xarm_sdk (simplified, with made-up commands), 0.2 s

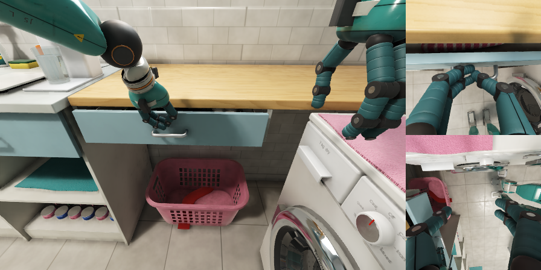R 420 -190 960, -4 0 -100, -100 5 4, 80, tips 0 -49 145, 12 47 147, -12 48 147. L 627 108 826, 45 -13 -88, -13 -99 8, 0, tips 0 4 145, 12 -5 146, -12 -4 146. Base. Head 0 33. Camera 197 0 1064, 84 0 -54, 0 -100 0
right.set_servo_cartesian([419.5, -190.3, 959.6, 177.4, 0.0, -92.6])
right.set_gripper_position(537)
right.move_thumb(0.0, -49.1, 145.2)
right.move_index(11.5, 47.4, 146.8)
right.move_middle(-11.5, 47.9, 146.7)
left.set_servo_cartesian([627.1, 108.4, 826.1, 174.8, -27.6, -5.4])
left.set_gripper_position(0)
left.move_thumb(0.0, 3.8, 145.2)
left.move_index(11.5, -5.5, 145.7)
left.move_middle(-11.5, -4.0, 146.3)
base.move(0.0, 0.0, 0.0)
head.move(0.0, 33.0)

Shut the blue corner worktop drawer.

right.set_servo_cartesian([419.9, -190.1, 959.5, 177.4, 0.0, -92.6])
right.set_gripper_position(541)
right.move_thumb(0.0, -48.7, 145.2)
right.move_index(11.5, 47.5, 146.8)
right.move_middle(-11.5, 48.3, 146.7)
left.set_servo_cartesian([636.2, 108.4, 828.2, 174.8, -28.2, -5.4])
left.set_gripper_position(4)
left.move_thumb(0.0, 2.8, 144.2)
left.move_index(11.5, -5.1, 146.4)
left.move_middle(-11.5, -1.5, 145.4)
base.move(0.1, 0.0, 0.0)
